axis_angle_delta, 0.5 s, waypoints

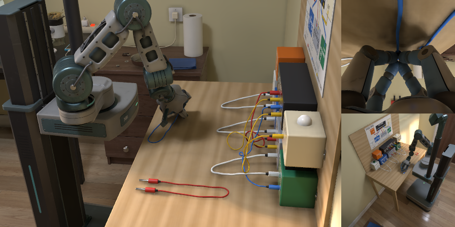R 311 191 812, 8 74 -67, -66 54 52, 3, tips 0 -13 155, 13 0 155, 0 9 153, -8 0 153. Base. Camera 676 -1212 1551, -24 85 -47, 97 25 -5

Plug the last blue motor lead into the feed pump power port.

position: 8.0 0.4 5.4; rotation: -0.08 0.02 -1.00 14.9; gripper: 0.0; thumb: 0.0 1.3 -0.6; index: -2.0 0.0 -1.2; middle: 0.0 -1.4 -0.9; ring: 1.5 0.0 -1.0
base: 0.0 0.0 0.0
